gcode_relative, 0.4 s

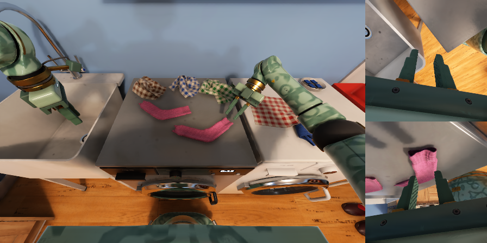R 516 -210 908, -44 53 -73, -71 -70 -7, 30. L 420 340 1003, -1 -1 -100, -79 -61 1, 29. Base. Head 0 52. Camera 171 0 1297, 62 0 -79, 0 -100 0

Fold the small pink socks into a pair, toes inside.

T1 G91 G1 X-4.0 Y9.0 Z12.5 A-8.0 B-10.1 C9.6 S29.6
T2 G91 G1 X15.6 Y-9.0 Z-6.9 A0.0 B0.0 C-6.9 S28.7
